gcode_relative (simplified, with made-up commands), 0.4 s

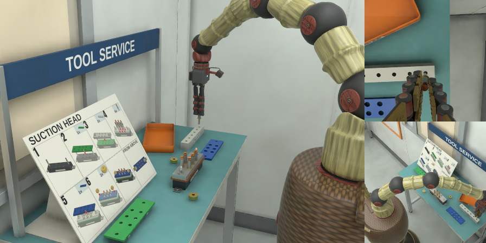R 653 -436 105, -1 0 -100, 11 -99 0, 9. Base. Camera 45 985 605, 41 -85 -34, -90 -44 3

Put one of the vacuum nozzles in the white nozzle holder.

G91 G1 X-0.7 Y-0.8 Z-5.8 A0.0 B0.0 C0.0 S6.5
